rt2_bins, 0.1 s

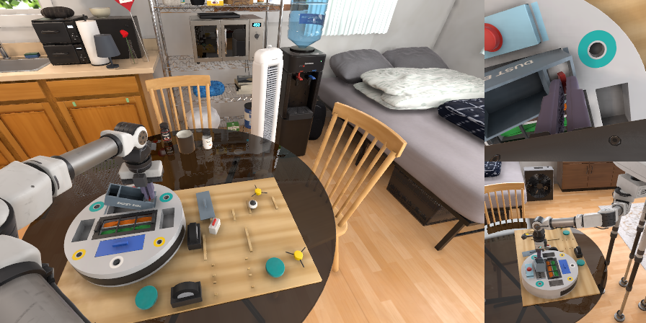R 835 55 125, 3 3 -100, -23 -97 -4, 5. Base. Camera 250 -31 655, 73 -30 -61, -37 -93 0

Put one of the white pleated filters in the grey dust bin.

0 117 113 127 126 129 118 214 128 128 128
